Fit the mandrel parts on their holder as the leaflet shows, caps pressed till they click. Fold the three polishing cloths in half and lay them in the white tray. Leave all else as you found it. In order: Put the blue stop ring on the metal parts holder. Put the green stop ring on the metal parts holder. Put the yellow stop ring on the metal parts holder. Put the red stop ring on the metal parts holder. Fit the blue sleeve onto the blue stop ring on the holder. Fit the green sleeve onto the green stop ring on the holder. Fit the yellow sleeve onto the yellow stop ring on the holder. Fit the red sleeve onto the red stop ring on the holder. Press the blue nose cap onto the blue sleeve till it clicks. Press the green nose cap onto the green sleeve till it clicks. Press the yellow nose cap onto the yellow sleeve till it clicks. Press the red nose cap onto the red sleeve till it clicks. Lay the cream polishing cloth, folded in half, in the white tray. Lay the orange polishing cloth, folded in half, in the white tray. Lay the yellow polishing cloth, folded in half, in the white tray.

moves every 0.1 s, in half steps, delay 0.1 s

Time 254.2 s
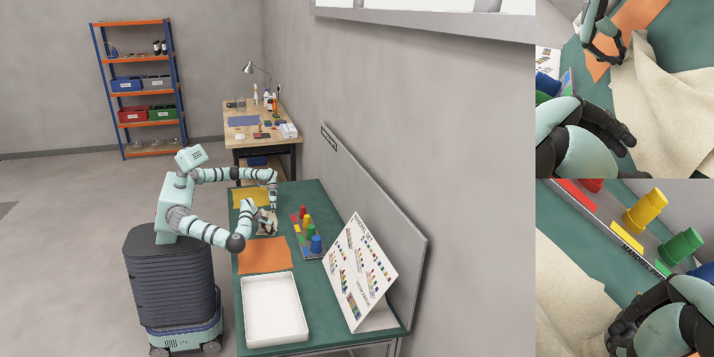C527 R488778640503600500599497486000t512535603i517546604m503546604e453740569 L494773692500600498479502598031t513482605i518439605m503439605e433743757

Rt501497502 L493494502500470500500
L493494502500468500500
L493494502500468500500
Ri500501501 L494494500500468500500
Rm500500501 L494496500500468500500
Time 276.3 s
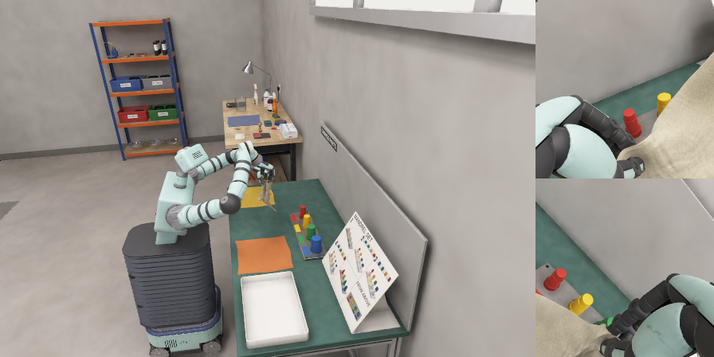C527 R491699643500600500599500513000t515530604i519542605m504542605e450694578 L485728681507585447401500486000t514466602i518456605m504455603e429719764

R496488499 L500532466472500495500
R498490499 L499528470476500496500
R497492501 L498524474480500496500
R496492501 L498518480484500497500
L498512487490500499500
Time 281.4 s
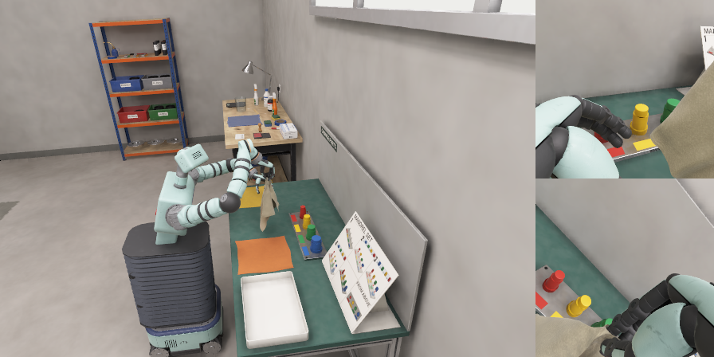C527 R491697643500600500599500513000t515530604i519542605m504542605e450692579 L484734676510566425401500486052t513493604i518429605m504428605e427733768

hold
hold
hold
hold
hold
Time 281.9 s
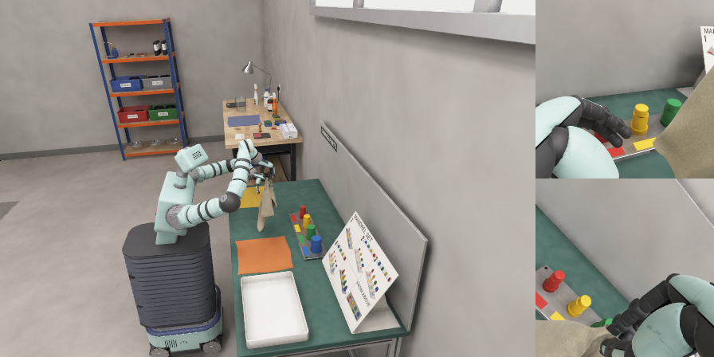C527 R491697643500600500599500513000t515530604i519542605m504542605e450692579 L484734676510566425401500486052t513493604i518429605m504428605e427733768

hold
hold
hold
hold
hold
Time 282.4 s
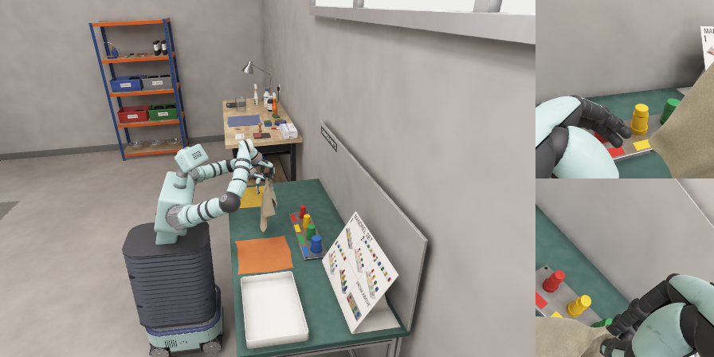C527 R491697643500600500599500513000t515530604i519542605m504542605e450692579 L484734676510566425401500486052t513493604i518429605m504428605e427733768

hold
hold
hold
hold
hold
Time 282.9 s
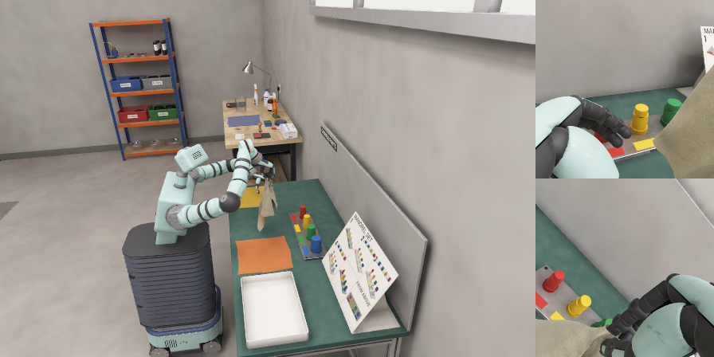C527 R491697643500600500599500513000t515530604i519542605m504542605e450692579 L484734676510566425401500486052t513493604i518429605m504428605e427733768

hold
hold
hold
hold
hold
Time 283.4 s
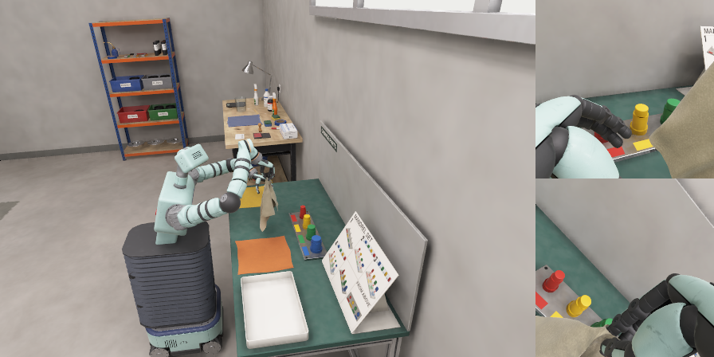C527 R491697643500600500599500513000t515530604i519542605m504542605e450692579 L484734676510566425401500486052t513493604i518429605m504428605e427733768

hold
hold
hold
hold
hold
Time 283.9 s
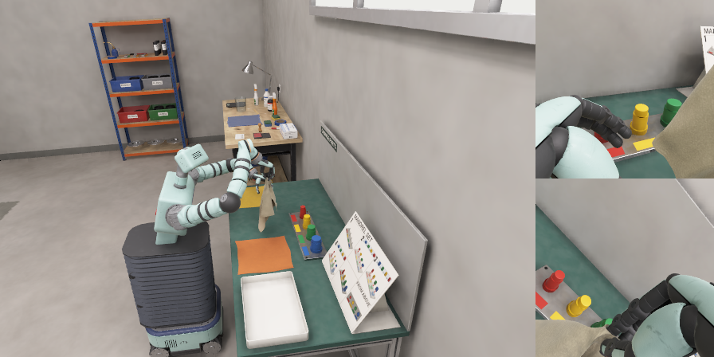C527 R491697643500600500599500513000t515530604i519542605m504542605e450692579 L484734676510566425401500486052t513493604i518429605m504428605e427733768

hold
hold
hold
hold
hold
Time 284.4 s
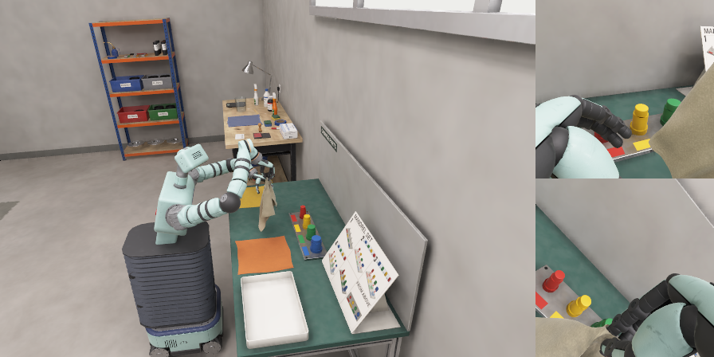C527 R491697643500600500599500513000t515530604i519542605m504542605e450692579 L484734676510566425401500486052t513493604i518429605m504428605e427733768

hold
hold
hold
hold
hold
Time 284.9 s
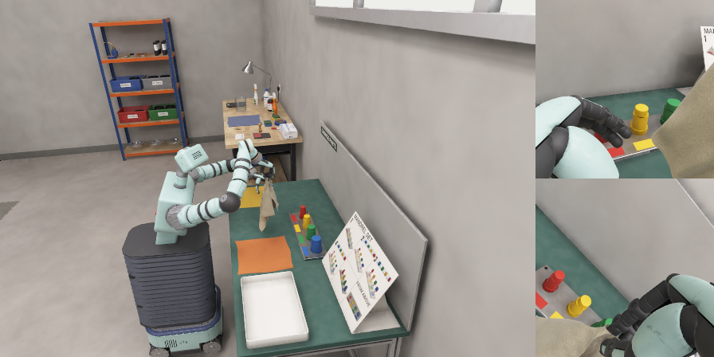C527 R491697643500600500599500513000t515530604i519542605m504542605e450692579 L484734676510566425401500486052t513493604i518429605m504428605e427733768

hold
R498496499500496500500 L498498499500502500500
R498496499502494501500 L498500499498504499500
R496496499503492499500 L500502500498506499500
R496498499501488498500 L501502498496506501500
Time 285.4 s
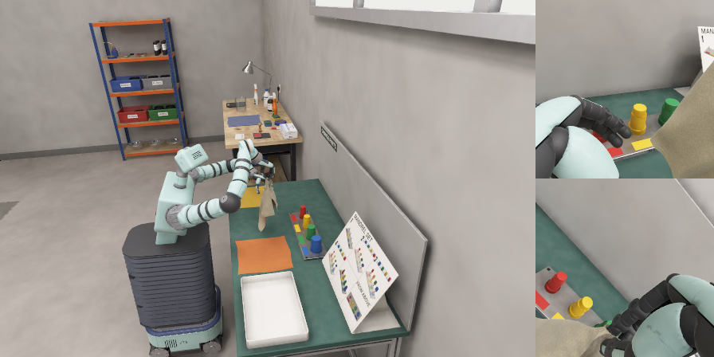C527 R491697643500600500599500516000t515530604i519542605m504542605e450693579 L484734676509565425401500488052t513493604i518429605m504428605e427734768

R498498499500484500500 L501502498494508500500
R498496499500482500500 L501504498496510501500
R498496499500484500500 L503506499496510501500
R496498499500484500500 L503506499494510500500
R496498499500482500500 L500504500494510500500
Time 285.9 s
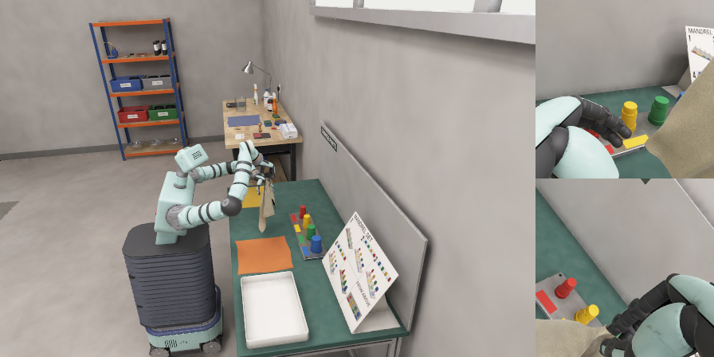C527 R491697643500600500595500531000t515530604i519542605m504542605e451696578 L485736675502562421400499497052t513493604i518429605m504428605e426738768

R498496499500482500500e513522506 L500504500494510500500
R498496499500482500500 L503504499494510500500
R498498499500482500500 L503506499496510501500
R496496499500484500500 L501506498496510501500
R496496499500484500500 L501506498494510500500
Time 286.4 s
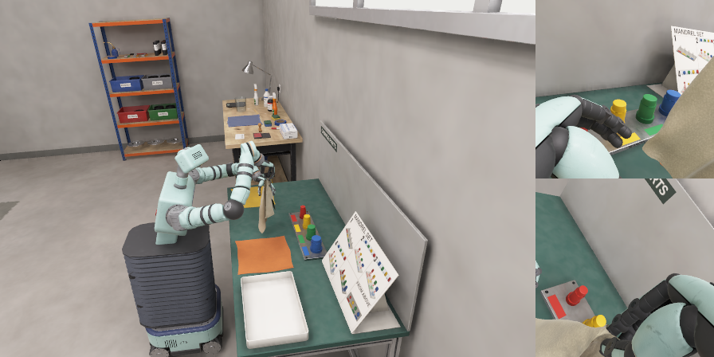C527 R491697642500600500588500547000t515530604i519542605m504542605e453701578 L486738675493558418400498507052t513493604i518429605m504428605e425742768

R496498499500482500500 L501504498494508500500
R498498499500482500500 L501504498496508501500
R498498499500482500500 L503504499496510501500
R497496501500482500500 L503506499494510500500
R497496501500482500500 L501506498494510500500
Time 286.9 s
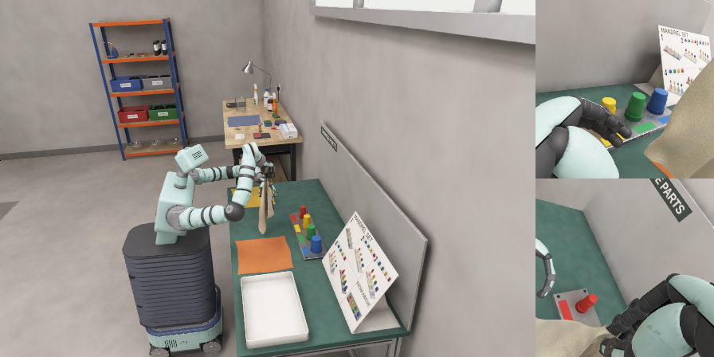C527 R491697642500600500579500561000t515530604i519542605m504542605e454704578 L487740674485553417401498516052t513493604i518429605m504428605e425746767

R496496499501482498500 L500506500494510500500
R496498499501484498500 L502504501496510501500
R496498499500484500500 L501504498496510501500
R498496499500482500500 L501506496494510500500
R498496499500482500500e508518513 L501506498494510500500
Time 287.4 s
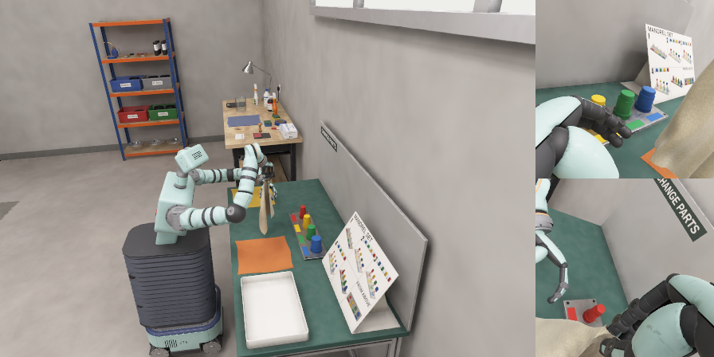C527 R491697642500600501568499573000t516530604i519542605m504542605e455706579 L487742674477549416403499526052t513493604i518429605m504428605e426750765

R498498499500482500500 L501504498496510501500
R498498499500482500500 L503504499496510501500
R496496501500484500500 L501504498494510500500
R496496501500484500500 L501506498494508500500
R496496499500484500500 L501504498496508501500
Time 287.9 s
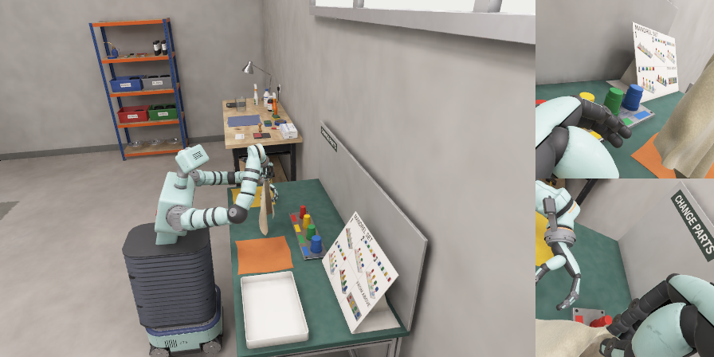C527 R491697642500600501555499584000t516530604i519542605m504542605e456708581 L488744674469544416406500535052t513493604i518429605m504428605e427754762

R498496499500486500500 L501502498497508501500
R498498499500490500500 L500502500497506501500
R496498499500494500500 L500500500
hold
hold
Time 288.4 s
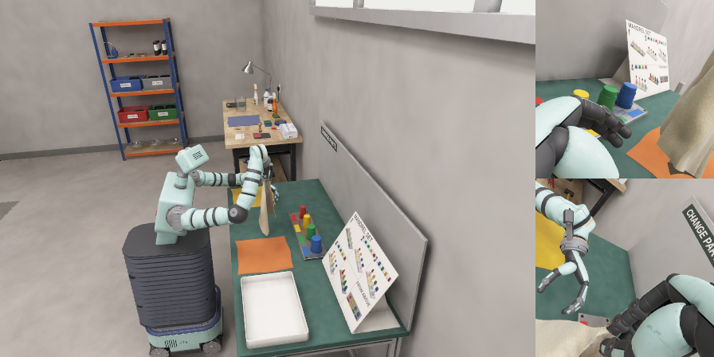C527 R491697642500600501546499589000t516530604i519542605m504542605e457709582 L489746674464541416408500540052t513493604i518429605m504428605e427756760

R497496501 L496498499
hold
hold
hold
hold
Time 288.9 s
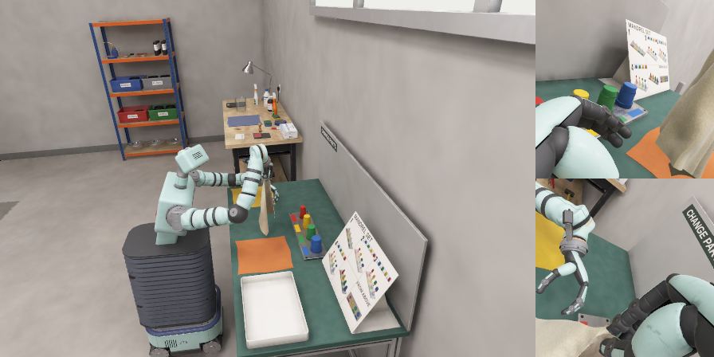C527 R491697643500600501546499589000t516530604i519542605m504542605e457709582 L489746674464542416408500540052t513493604i518429605m504428605e427756760

hold
hold
hold
hold
hold
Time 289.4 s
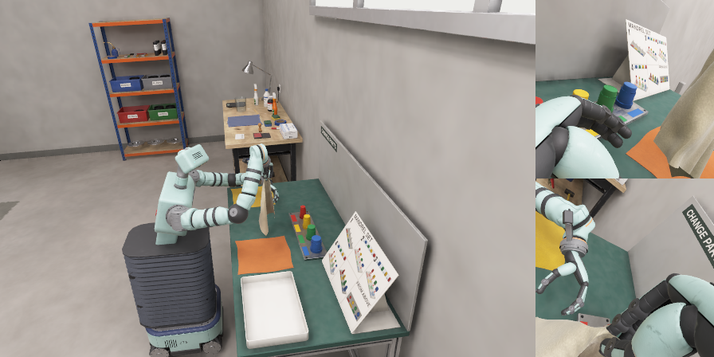C527 R491697643500600501546499589000t516530604i519542605m504542605e457709582 L489746674464542416408500540052t513493604i518429605m504428605e427756760

hold
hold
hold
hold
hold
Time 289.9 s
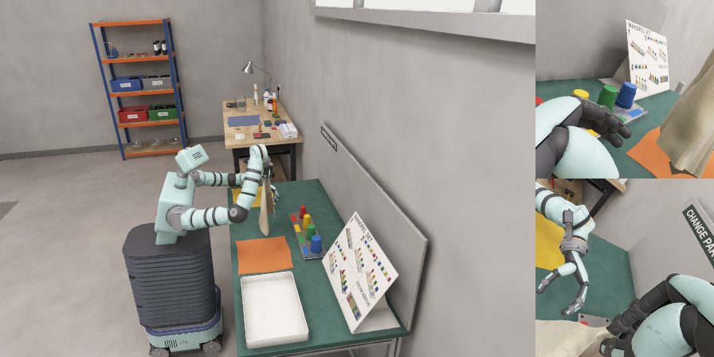C527 R491697643500600501546499589000t516530604i519542605m504542605e457709582 L489746674464542416408500540052t513493604i518429605m504428605e427756760

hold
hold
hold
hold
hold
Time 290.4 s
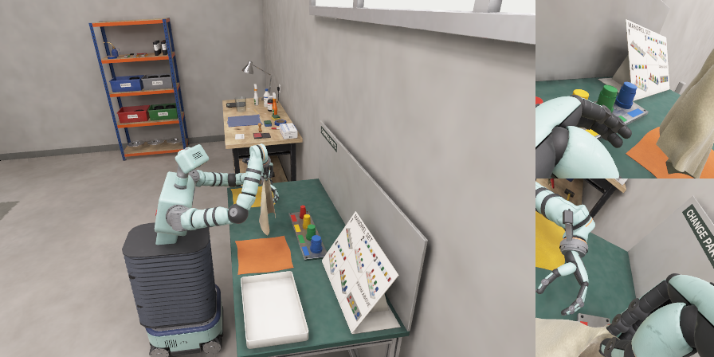C527 R491697643500600501546499589000t516530604i519542605m504542605e457709582 L489746674464542416408500540052t513493604i518429605m504428605e427756760

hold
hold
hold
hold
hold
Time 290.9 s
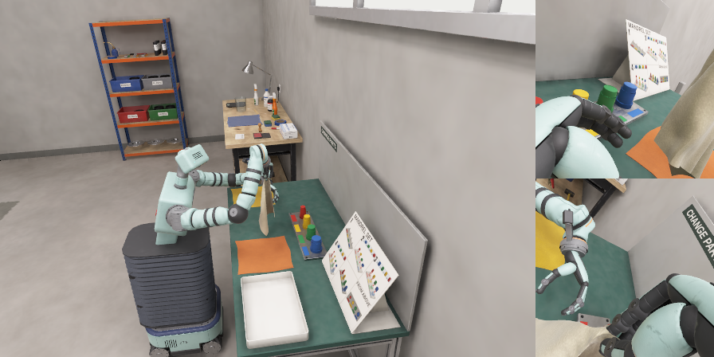C527 R491697643500600501546499589000t516530604i519542605m504542605e457709582 L489746674464542416408500540052t513493604i518429605m504428605e427756760

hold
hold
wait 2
L496494499498498499500t500504500i500496500m500496500
L492494498498492499500
L491494495500486500500
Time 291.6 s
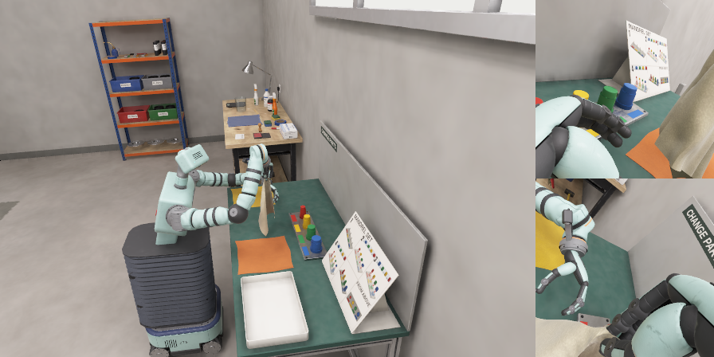C527 R491697643500600501546499589000t516530604i519542605m504542605e457709582 L489745673465541416408500538055t513495604i518427605m504427605e427757760

R496496499 L489492494500484500500
L489488494500480500500
L488488492498478499500
L487490489498478499500
L486490491497478501500
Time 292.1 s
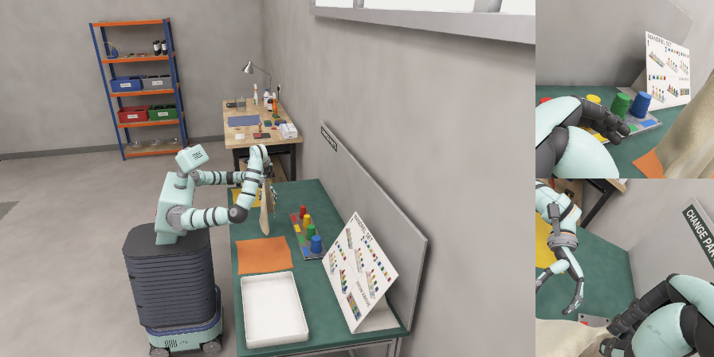C527 R491697642500600501546499589000t516530604i519542605m504542605e457709582 L487744671481540411402500521060t513497604i518425605m503424605e424755764

L486488491497478501500
L485488489500476500500
L487490489500476500500
L489492488498478499500
L490492486498478499500
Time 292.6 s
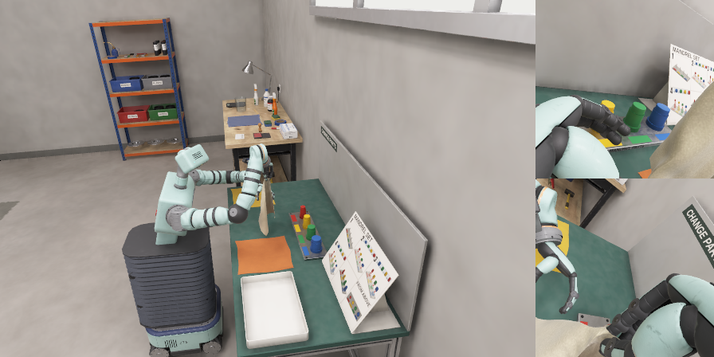C527 R491697642500600501546499589000t516530604i519542605m504542605e457709582 L484742669501539408400500499060t513497604i518425605m503424605e423754766

L491494482498480499500
L493500475500488500500
L497506465
L500508466500500500500
L500508473
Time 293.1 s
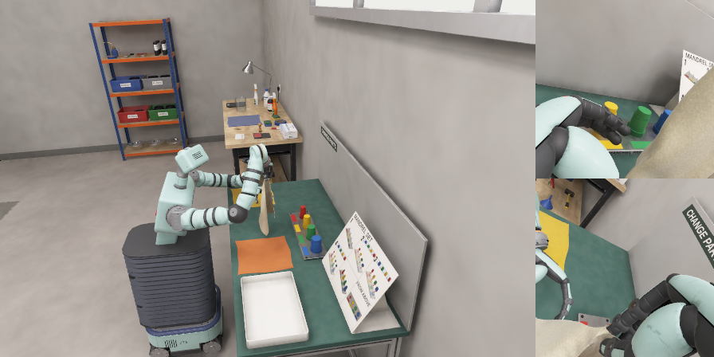C527 R491697642500600501546499589000t516530604i519542605m504542605e457709582 L483742662512539409401500487060t513497604i518425605m503424605e426759760

L500506479
L499504485
L498500493
hold
hold
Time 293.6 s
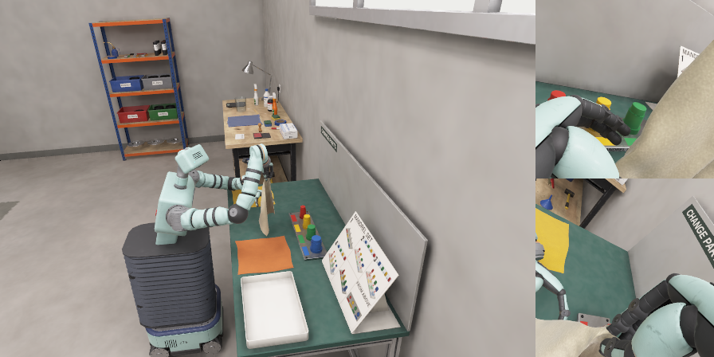C527 R491697642500600501546499589000t516530604i519542605m504542605e457709582 L484744658512539409401500487060t513497604i518425605m503424605e428761755

Lt500494500i500506500m500506500
Lt500488500i500511500m500511500
Lt500487500i500512500m500512500
Lt500488500i500512500m500512500
Lt500490500i500512500m500512500
Lt500491500i500510500m500511500
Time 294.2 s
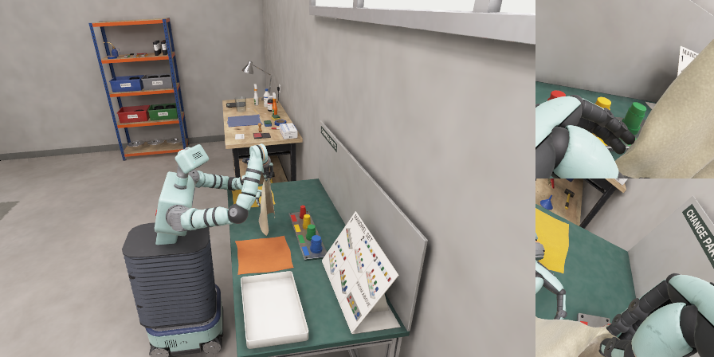C527 R491697642500600501546499589000t516530604i519542605m504542605e457709582 L484744658512539409401500487032t513483604i518439605m504438606e428761755

Lt500492500i500506500m500506500
Lt500497500i500503500m500503500
Lt500501500
Lt500495499i500506499m500504499
Lt501488496i500509497m500506498
Lt502484495i500511496m500507497
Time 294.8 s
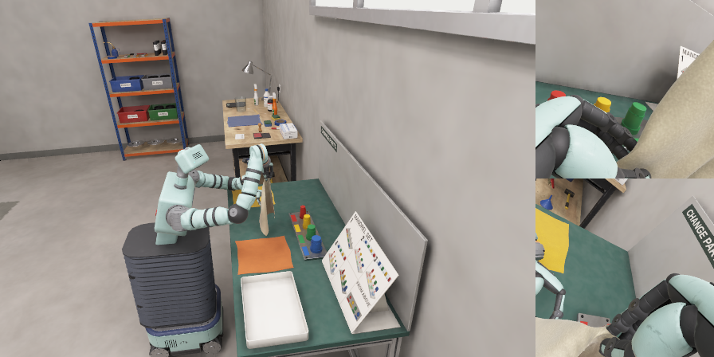C527 R491697642500600501546499589000t516530604i519542605m504542605e457709582 L484744658512539409401500487016t513476604i518448605m504447606e428761755

Lt501490497i500507498m500505499
Lt500499500i500501500m500501500
Lt500501501i500500501
Lt500502501
Li500499501m500500501
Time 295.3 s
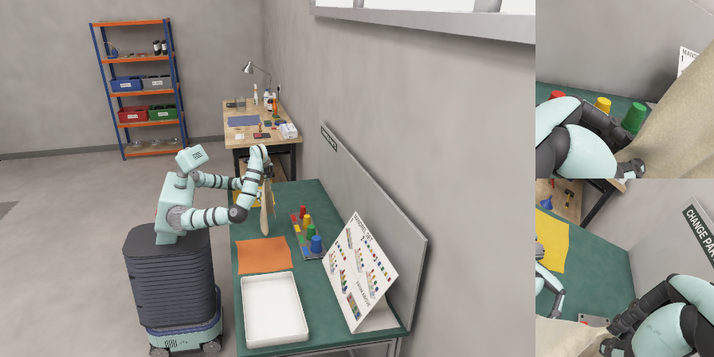C527 R491697642500600501546499589000t516530604i519542605m504542605e457709582 L484744658512539409401500487001t514468603i518454604m504453604e428761755

Lt499502501
Lt499502501
Lt499500500i500501500m500501500
Lt501493498i499505498m500503499
Lt501487496i499509497m500505498
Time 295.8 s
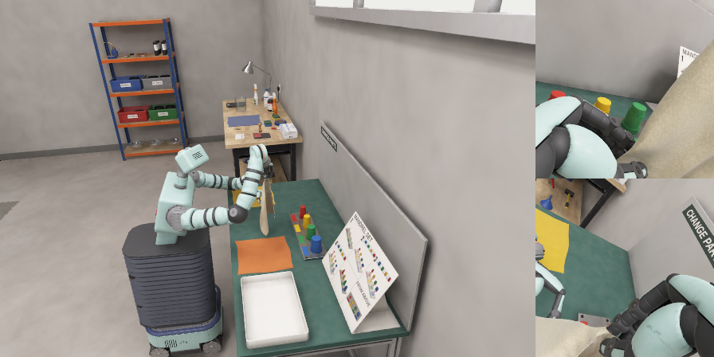C527 R491697642500600501546499589000t516530604i519542605m504542605e457709582 L484744658512539409401500487004t513470604i518454605m503453605e428761755

Lt501487496i499508497m500505498
Lt501488496i500508497
Lm500505498
Lt502488495i500509496
Li499509497
hold
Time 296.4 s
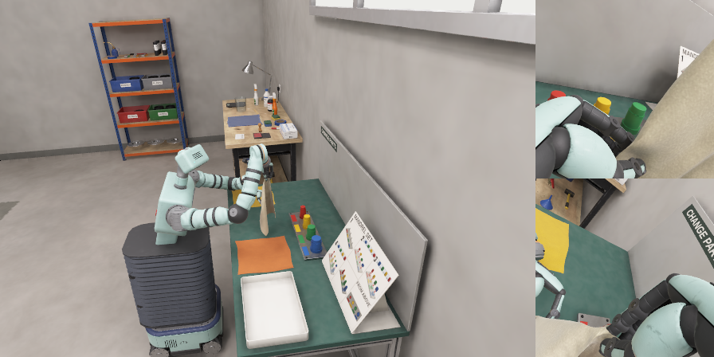C527 R491697642500600501546499589000t516530604i519542605m504542605e457709582 L484744658512539409401500487000t514467603i518456605m503456604e428761755

Lt501487495
Lm501505498
Li499509496
hold
Lt501486495
hold
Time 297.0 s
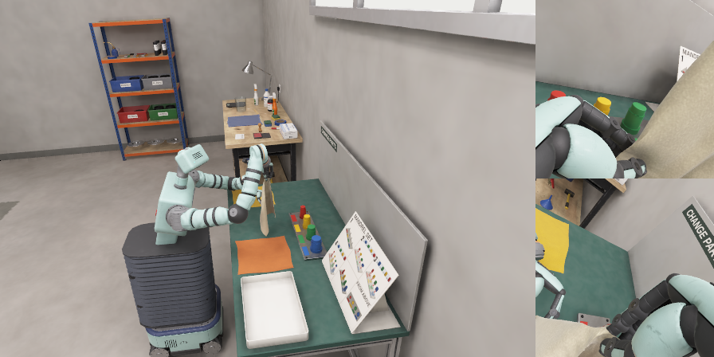C527 R491697642500600501546499589000t516530604i519542605m504542605e457709582 L484744658512539409401500487000t514468604i518457605m504456604e428761755

hold
hold
hold
hold
R497498501500502500500 L498494506504500501500
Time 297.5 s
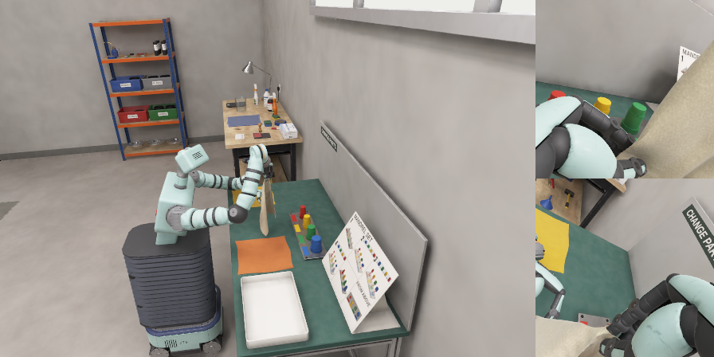C527 R491697642500600501546499589000t516530604i519542605m504542605e457709582 L484744658512539409401500487000t514468604i518457605m504456605e428761755

R497498501500506500500 L498490512508500501500
R496498499500510500500 L496488520512500502500
R496500499500512500500 L496486526516500503500
R498500499498516499500 L496482532520500502500
R497500501498518499500 L495480534522500503500
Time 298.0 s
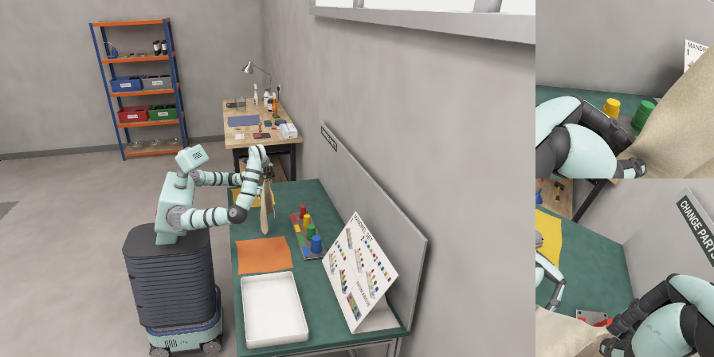C527 R491697642500600500554500584000t516530604i519542605m504542605e456709581 L484742663511548413401500487000t514468604i518457605m504456605e428755759

R496502501501518498500 L495478536522500503500
R496502501501518498500 L497478535522500503500
R498500499500520500500 L498476533524500504500
R498500499500520500500 L496474530524500504500
R498502499500518500500e501502503 L496470530524500504500
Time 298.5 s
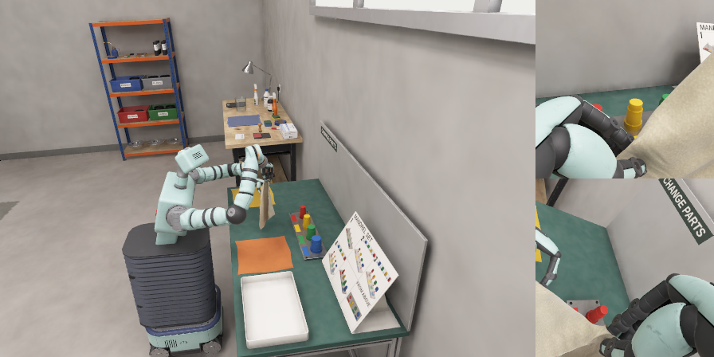C527 R491698642500600500568500573000t516530604i519542605m504542605e455707579 L484737673510566426401500487000t514468604i518456605m504456605e428740765

R496502499500518500500 L497468528524500504500
R496500499500518500500 L497468528524500504500
R498500499500518500500 L496470526522500503500
R498500499500518500500 L496468524522500503500
R497502501500520500500 L499466523524500504500
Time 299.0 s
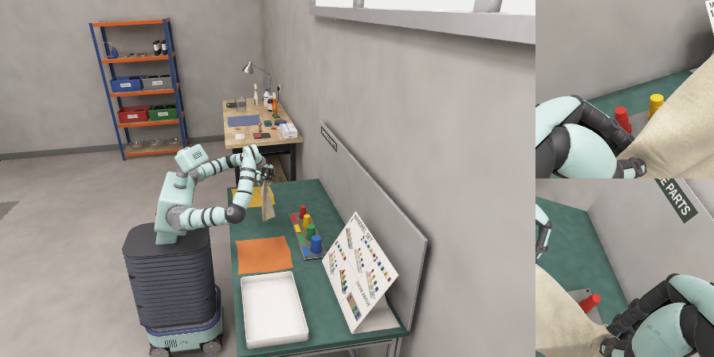C527 R491700642500600500580500560000t515530604i519542605m504542605e455706578 L483730682508581442401500487000t514468604i518456605m504456605e428726767

R496500501500520500500 L500464521524500504500
R496500499500518500500 L498462518522500503500
R496502499500518500500 L496462518522500503500
R498500499501518498500 L499460516524500504500
R498500499501518498500 L499460515524498504500
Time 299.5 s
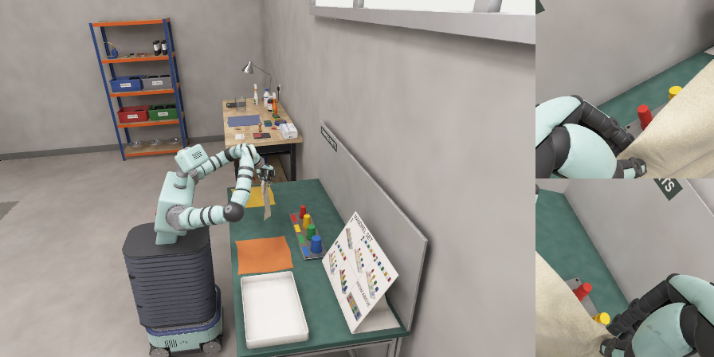C527 R491701642500600500589500545000t515530604i519542605m504542605e453703577 L483721688505592461401500487000t514467604i518456605m504456605e428713764

R498502499500520500500 L498460512524498504500
R496502499500520500500 L499460510522500503500
R496500501500518500500 L500460506523502501500
R497500501500518500500e504498508 L501460504525500502500
R498500499500518500500 L499458504522500503500
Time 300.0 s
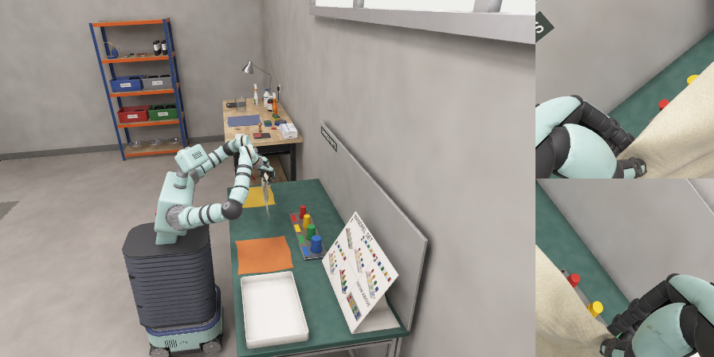C527 R491702642500600500596500528000t515530604i519542605m504542605e452700576 L484711691502598482401500487000t514467604i518456605m504456605e429701758

R496500499500516500500 L499462504520500502500
R496500499500514500500 L499468504518500502500
R498500499501510498500 L499476504514500502500
R497498501501508498500 L499482502508500501500
R497498501500504500500 L497490501504500499500
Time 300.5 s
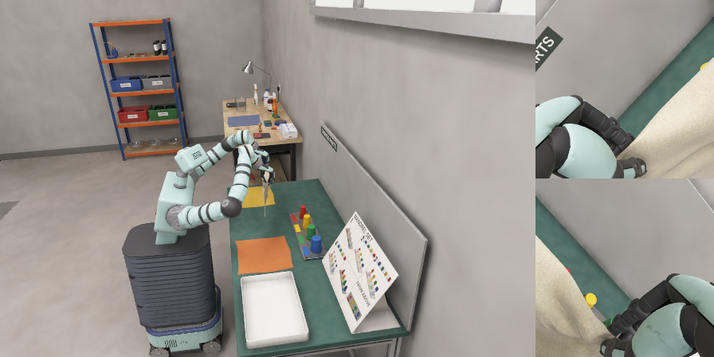C527 R491703642501600500599499515000t515530604i519542605m504542605e451697577 L484704693500600499401499487000t514467604i518456605m504456605e429691751

L497494501
hold
hold
hold
hold
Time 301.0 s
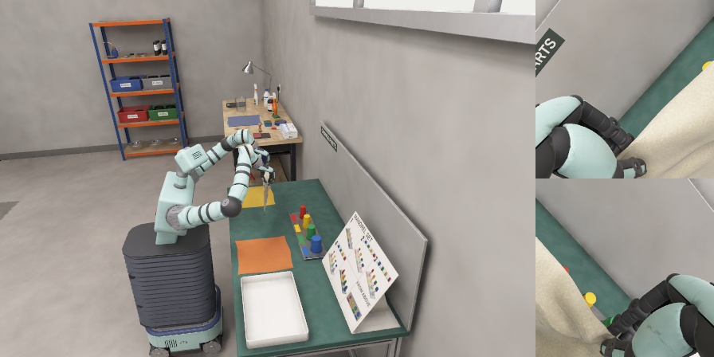C527 R491703642500600500599500514000t515530604i519542605m504542605e451697577 L485703693500600500401500487000t514467604i518456605m504456605e429690750

hold
hold
hold
hold
hold
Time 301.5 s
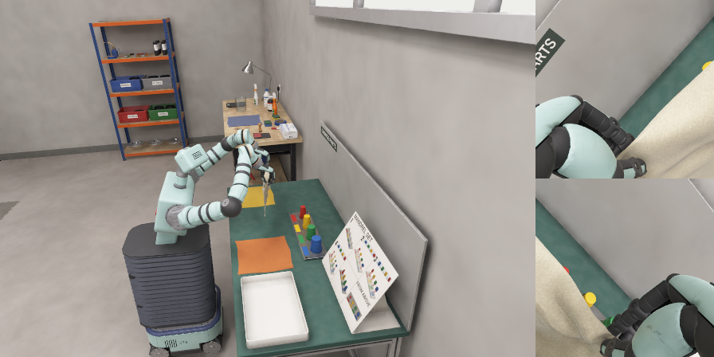C527 R491703642500600500599500514000t515530604i519542605m504542605e451697577 L485703693500600500401500487000t514467604i518456605m504456605e429690750

hold
hold
hold
hold
hold
hold
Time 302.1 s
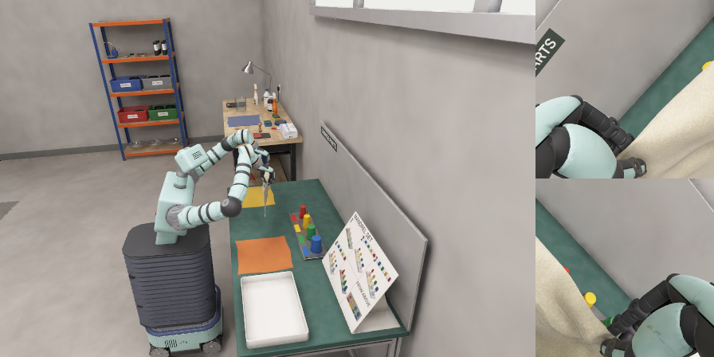C527 R491703642500600500599500514000t515530604i519542605m504542605e451697577 L485703693500600500401500487000t514467604i518456605m504456605e429690750

hold
hold
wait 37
B500496500
B499489500
B499482500
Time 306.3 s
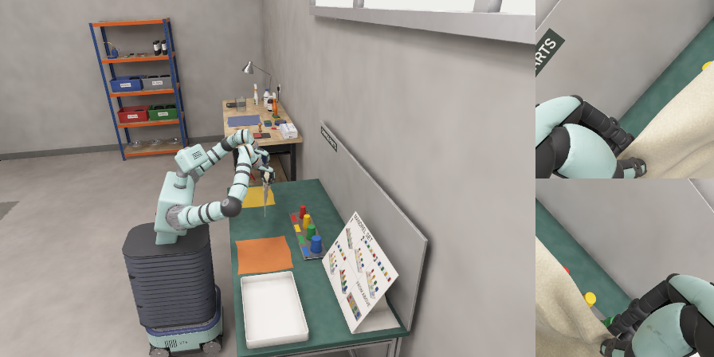C527 R491703642501600500599500514000t515530604i519542605m504542605e451697576 L485703693500600500401500487000t514467604i518456605m504456605e429690749

B499476500
B498469500
B497462500
B497456501
B497452501
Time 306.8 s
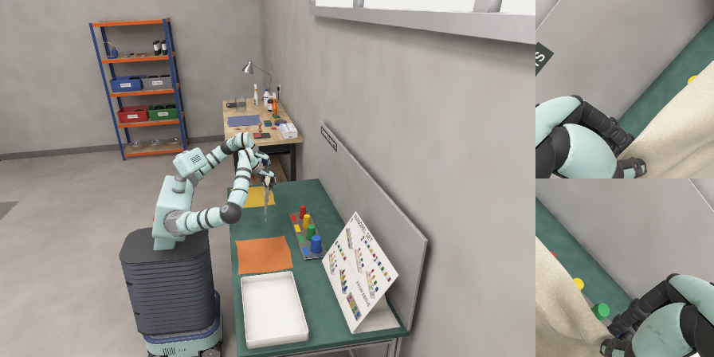C527 R492703628500600500599500514000t515530604i519542605m504542605e452697562 L486703678500600500401500487000t514467604i518456605m504456605e430690735

B496446500
B496442500
B496438500
B496435500
B496432500
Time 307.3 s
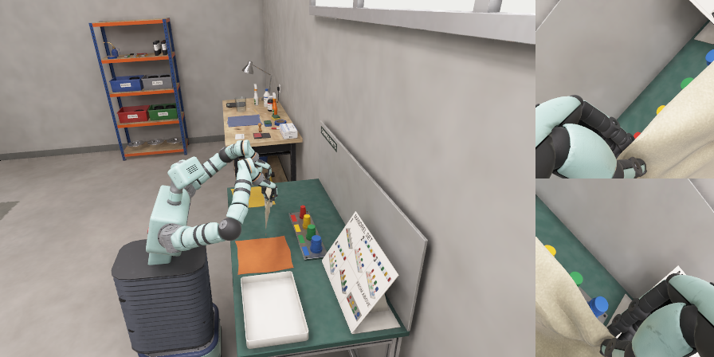C527 R494703597501600500599500514000t515530604i519542605m504542605e454697532 L487703648500600500401500487000t514467604i518456605m504456605e432690705

B496430500
B495429501
B495429501
B496429500
B496430500
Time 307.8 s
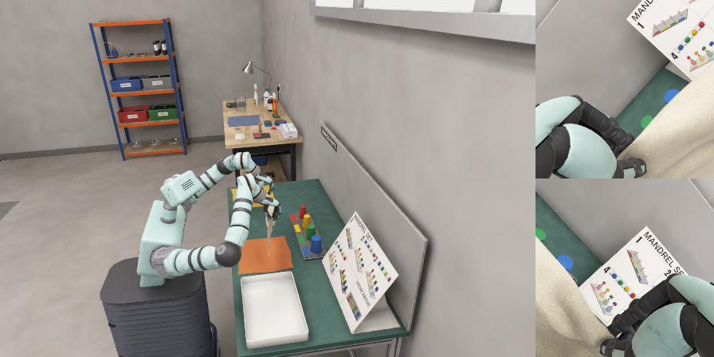C527 R497703559500600500599500514000t515530604i519542605m504542605e457697493 L490703609500600500401500487000t514467604i518456605m504456605e434690666

B495432501
B495434500
B496437500
B497441500
B497445501
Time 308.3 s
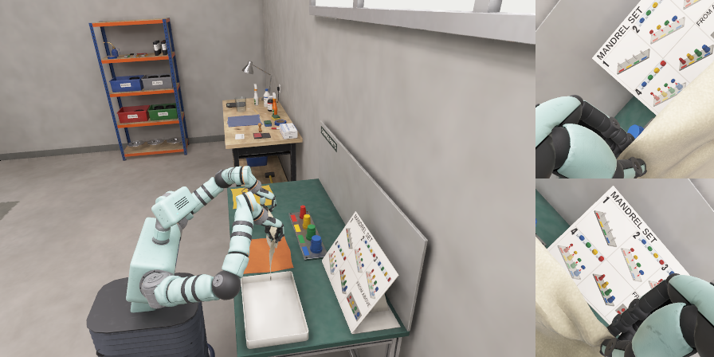C527 R500703521501600500599499514000t515530604i519542605m504542605e460697456 L493703572500600500401500487000t514467604i518456605m504456605e437690629

B497451501
B497456500
B497461500
B498468500
B498474500
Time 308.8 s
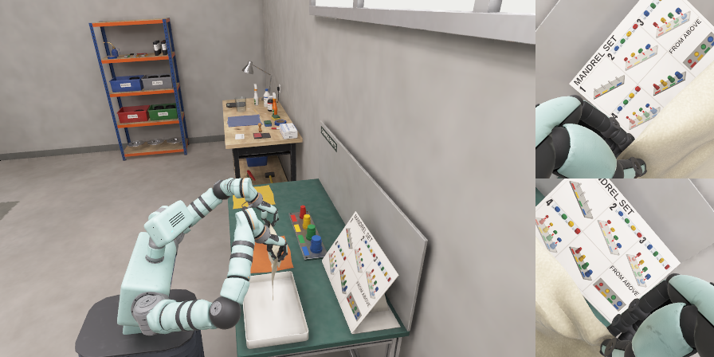C527 R502703496500600500599500515000t515530604i519542605m504542605e462697430 L495703546500600500401500486000t514467604i518456605m504456605e439690603

B499481500
B499488500
hold
hold
hold
